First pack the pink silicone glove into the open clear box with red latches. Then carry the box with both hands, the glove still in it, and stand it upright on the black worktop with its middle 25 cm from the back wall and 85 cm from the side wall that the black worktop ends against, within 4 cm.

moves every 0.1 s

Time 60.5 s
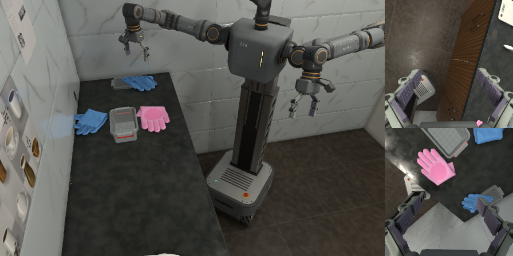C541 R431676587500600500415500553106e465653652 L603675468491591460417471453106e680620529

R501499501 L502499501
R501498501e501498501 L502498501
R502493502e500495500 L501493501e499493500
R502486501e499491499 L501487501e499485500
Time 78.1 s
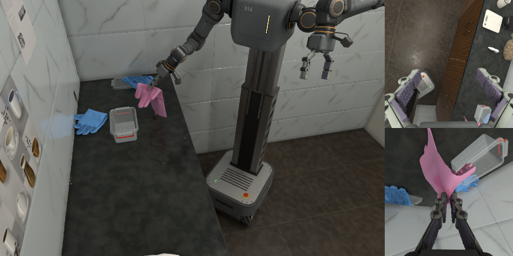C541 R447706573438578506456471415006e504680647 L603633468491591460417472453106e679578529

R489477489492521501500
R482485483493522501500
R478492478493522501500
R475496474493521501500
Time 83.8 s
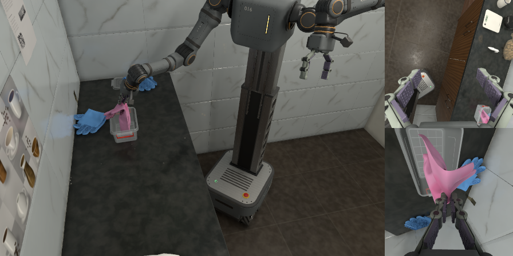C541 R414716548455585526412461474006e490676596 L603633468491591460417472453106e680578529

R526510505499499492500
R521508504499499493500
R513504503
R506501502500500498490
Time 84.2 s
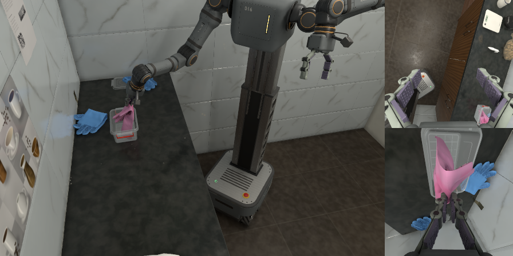C541 R421718549460588525409467474006e493678599 L603633468491591460417472453106e680578529

hold
R500499501
hold
hold
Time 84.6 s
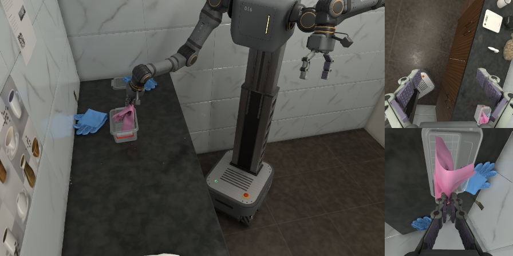C541 R421718549461588525409467474005e493678599 L603633468491591460417472453106e680578529

hold
hold
hold
hold
hold
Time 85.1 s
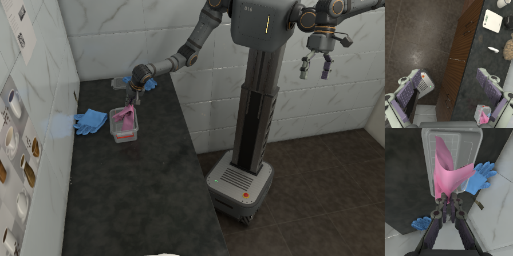C541 R421718549461588525409467474005e493678599 L603633468491591460417472453106e680578529

R500507501
R500516501
R499526500
R498531500
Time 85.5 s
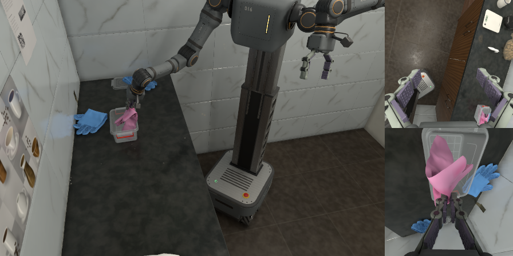C541 R421725549461588525409467474005e494679599 L603633468491591460417472453106e680578529

R495533499499500499500
R493532499
R490530498
R489529498
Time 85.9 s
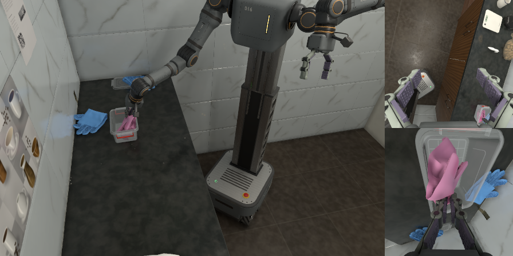C541 R418737548461589525409468474005e493677596 L603633468491591460417472453106e680578529

R488528497
R487528497
R488524498
R490520498500500501527
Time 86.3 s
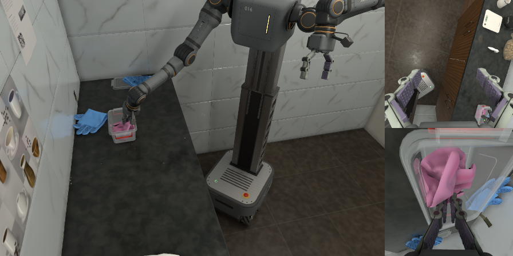C541 R413746547462589525409468474005e490672589 L603633468491591460417471453106e680578529

R494512499
hold
R500502501
hold
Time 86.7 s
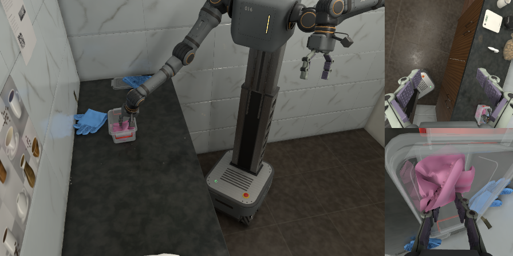C541 R412748546461589525409467474031e489669585 L603633468491591460417471453106e680578529

hold
hold
hold
hold
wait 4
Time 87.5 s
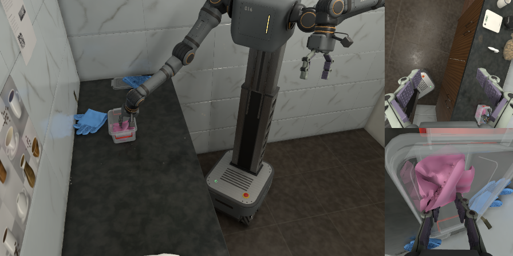C541 R412748546461589525409468474031e488669585 L603633468491591460417472453106e680578529

R502494503
R502484503
R501470502
R500460502499500500518
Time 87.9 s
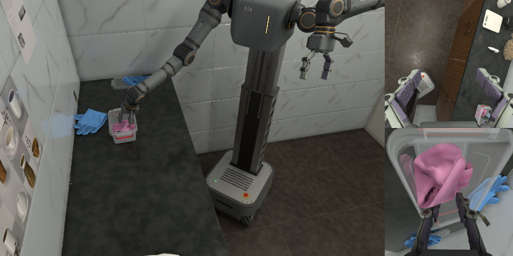C541 R412742546461589525409467474032e490672588 L603633468492591460417472453106e680578529

R500453503498502500500
R500453505496505499500
R500460511491513498500
R499470517484522498500
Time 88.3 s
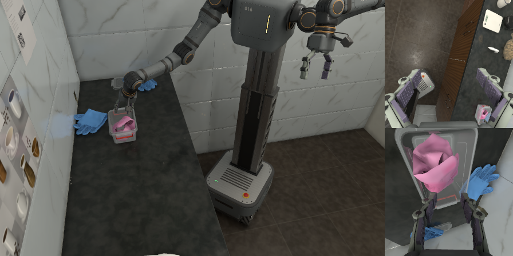C541 R412727548464591521407467485050e488674595 L603633468491591460417472453106e680578529

R499479523479528497500
R498483524476531497500
R499486525476531496500
R499490524476532496500
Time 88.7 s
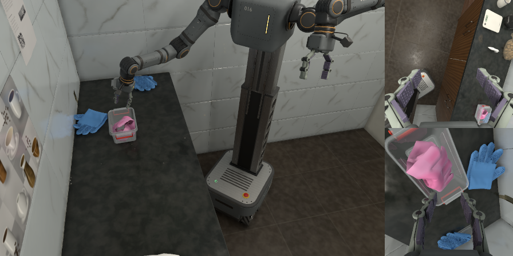C541 R411722556472596506409472530050e483673610 L603633468491591460417472453106e680579529

R500495524476531496500
R499500523475532496500
R500505523475531496500
R499509523475531496500
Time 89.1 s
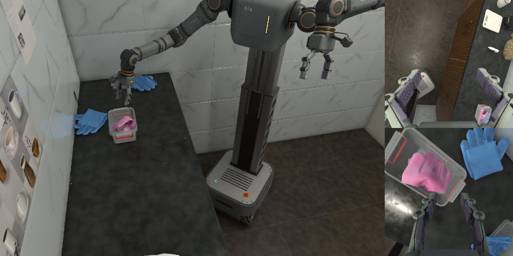C541 R410722564475596487428490569050e478668631 L603633468491591460417472453106e680578529

R500513523475531496500
R500516523476531496500
R500518522476530496500
R500517520478528497500
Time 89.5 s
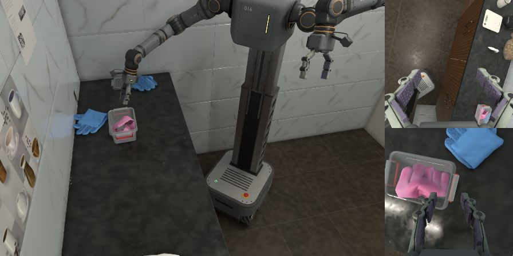C541 R409729572470590469459517590050e477658648 L603633468491591460417472453106e679578529

R500514516482522497500
R501509512488515498500
R501505507493508499500
hold
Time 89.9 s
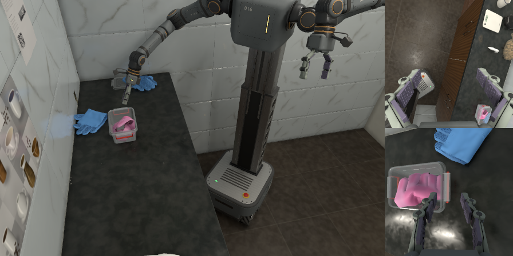C541 R409732576466586462477531592050e478653655 L603633468491591460417472453106e679578529

hold
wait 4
R502498500
hold
hold
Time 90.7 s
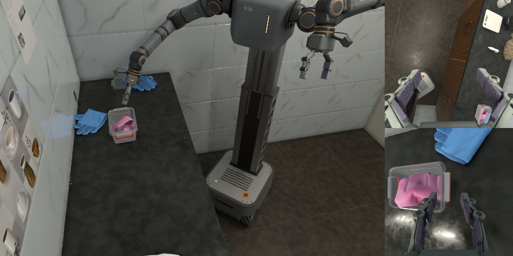C541 R409732576466586462477531592050e478653655 L603633468492591460417472453106e679578529

hold
R500503499
R499509496501500500500
R498514492
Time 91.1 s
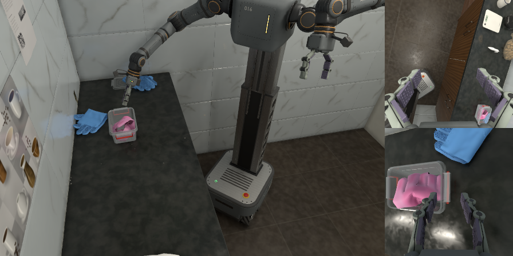C541 R409734575466586463477531592050e479656654 L603633468491591460417472453106e679578529

R497516490501500501500
R496517491
R495516493
R495514495
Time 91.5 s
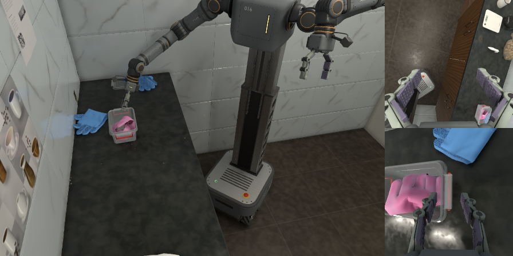C541 R407741572465586463476530592050e482665647 L603633468492591460417472453106e679578529

R496511496
R498507497
hold
hold
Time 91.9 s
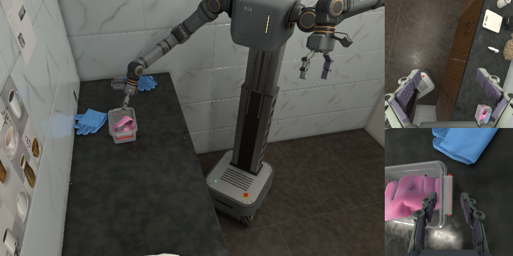C541 R406744570465586463476530592050e484668643 L603633468492591460417472453106e679578529

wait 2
R501499501500500500460
R500499501500500500460
R500499501500500500460
hold
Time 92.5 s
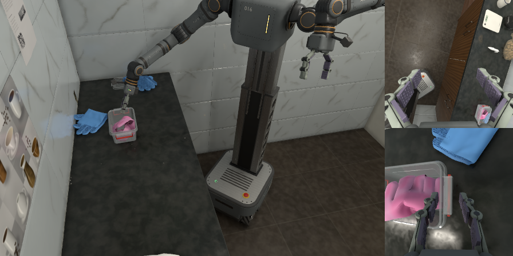C541 R406744571465586463476530592039e483668643 L603633468491591460417472453106e679578529

R501499501500500500460
R501499501500500500467
hold
hold
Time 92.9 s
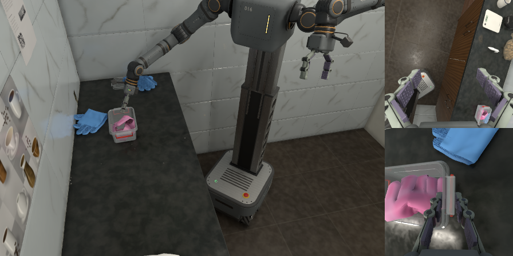C541 R406743570465586463476530592024e483668643 L603633468492591460417472453106e679578529

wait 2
R507500497501500500500
R514501492
R525501485501500500500
R533501481501499500500
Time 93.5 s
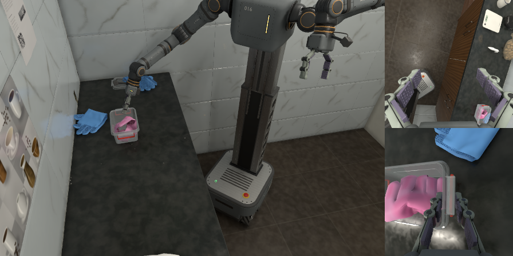C541 R410743568465586464476529593024e485670643 L603633468492591460417472453106e679578529

R539501477
R542501476500498500500
R543501475
R543501475
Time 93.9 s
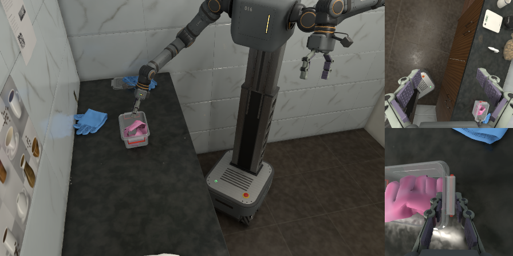C541 R424743560465587464475528593024e491675643 L603633468492591460417472453106e679578529

R543501474500499499500
R543501474500498499500
R542501475
R539500477
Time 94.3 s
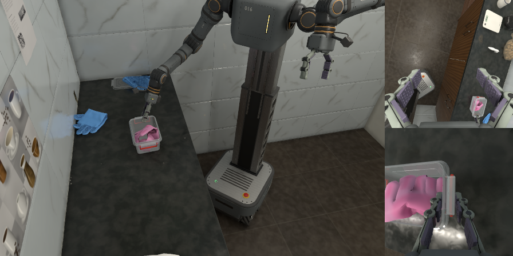C541 R439743550465587465473527592024e501682639 L603633468492591460417472453106e679578529

R531500482499499499500
R523500487
R513500493
hold
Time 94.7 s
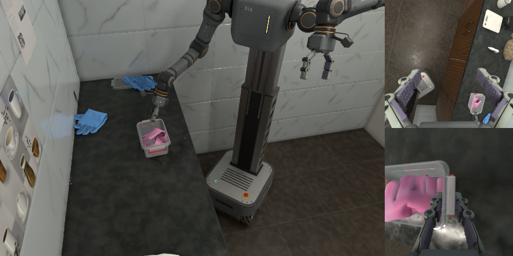C541 R448743545466587464473527592024e509686635 L603634468491591460417472453106e679578529

hold
hold
hold
hold
L501500501
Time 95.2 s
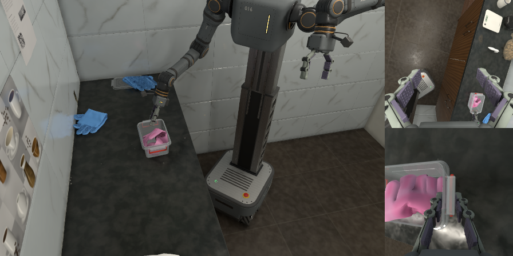C541 R448744545466587464473528592024e509686635 L603633468491591460417472453106e679578529

L501501501
Re498503501 L500503501e500504500
L500505501e499504501
Re497508502 L500507502e498506502
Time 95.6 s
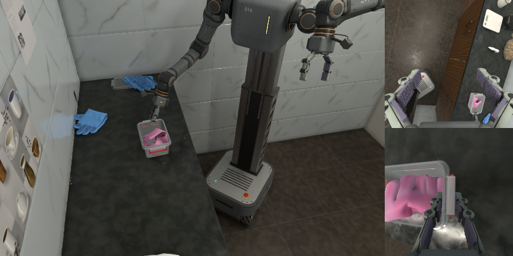C541 R448744545466587464473528592024e508687635 L603635468491591460417471453106e680580529

Re496508502 L501508502e499508501
Re496509502 L501510502e499510500
Re495510503 L501512501e499512500
R500499500e494512503 L500514501e499514500
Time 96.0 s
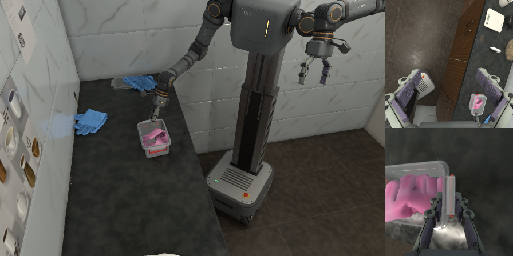C541 R448744545466587464473528592024e507690636 L603639468491591460417472453106e680583529

Re493513503 L500515501e499515500
Re492514503 L500516501e499516501
Re491514504 L501517502e499518500
Re490515504 L501519502e500520500
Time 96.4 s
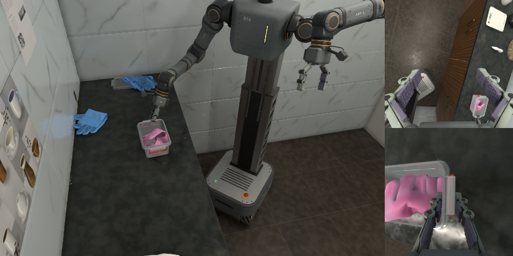C541 R448743545466587464473528592024e505695638 L603646468491591460417472453106e679590529

Re489516504 L501520502e500521500
Re488517504 L500522501e499522500
Re487517504 L501523501e499523500
Re486517504 L501524501e499524500
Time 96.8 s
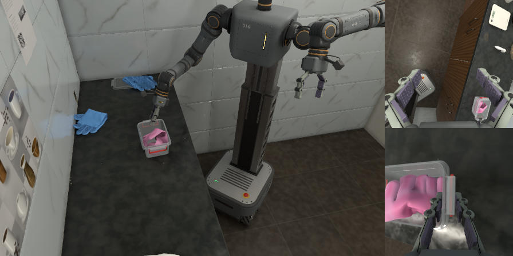C541 R448743545466587464473528592024e501701639 L603654468491591460417472453106e680598529

Re485516504 L501524501e500525500
Re485516504 L501525502e500526499
Re485515503 L501526502e500527498
Re485515503 L501527502e501528497
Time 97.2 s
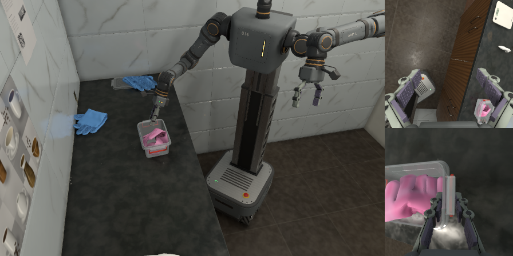C541 R448743545466587464473528592024e495706640 L603664468491591460417472453106e680608529

Re485514503 L501527501e501528497
Re484513503 L501527501e501529497
Re484513502 L501526501e500527498
Re484512502 L501525501e500526499
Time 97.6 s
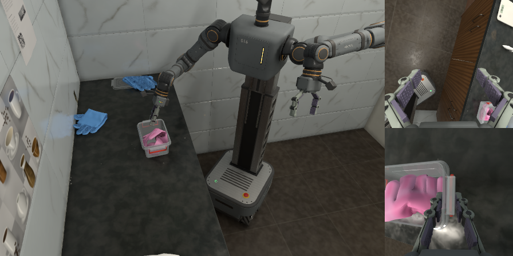C541 R448743545466587464473528592024e490711641 L603674468491591460417472453106e680619527

Re484511501 L501523502e499523500
Re484510501 L501523502e499523500
Re484510501 L501522502e499521501
Re485510501 L501523501e499522501
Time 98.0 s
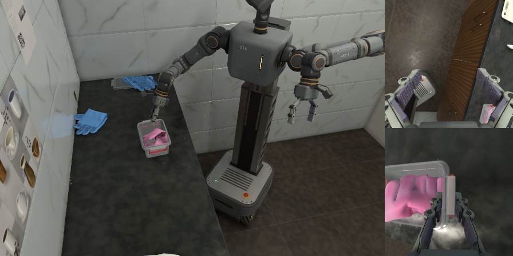C541 R448743545466587464473528592024e484715642 L603682468491591460417472453106e681628527

Re485510500 L501524501e499523500
Re485510500 L501524501e499523500
Re485510500 L501523501e499523500
Re486509499 L501523501e499522501
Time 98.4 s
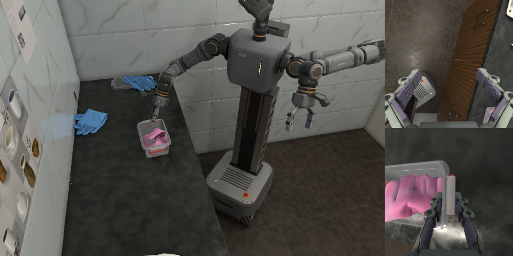C541 R448743544466587464473528592024e478719642 L603691468491591460417472453106e680636527

Re487510499 L501522501e499522501
R501500501e488510498 L501522501e499520502
Re489511498 L501520501e498518503
Re490512497 L501519501e497516504
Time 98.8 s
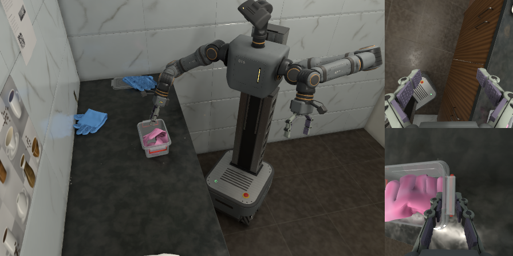C541 R448743545466587464473528592024e474722641 L603699468491591460417472453106e680644528

Re491513496 L501518501e497515505
Re493512496 L501517501e498515503
Re494511496 L501515501e499515501
Re496510496 L501513501e500513500
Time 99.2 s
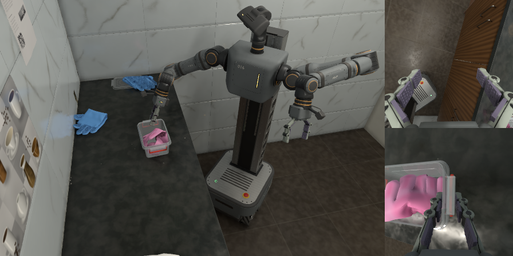C541 R448743545466587464473528592024e471726640 L603705468491591460417472453106e680650529

Re497509497 L501512501e499512500
Re497509497 L501511501e499510500
L500509502e499508500
L500507502e499506500
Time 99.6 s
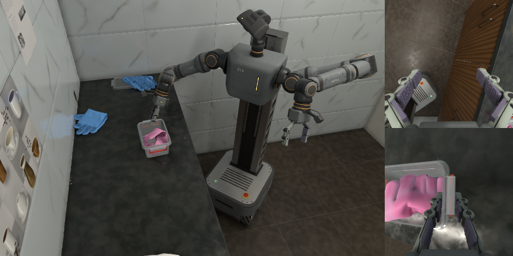C541 R448743545466587464473528592024e470729639 L603709468491591460417472453106e679654529

L501505501e500505500
R500501501 L501503501
hold
hold
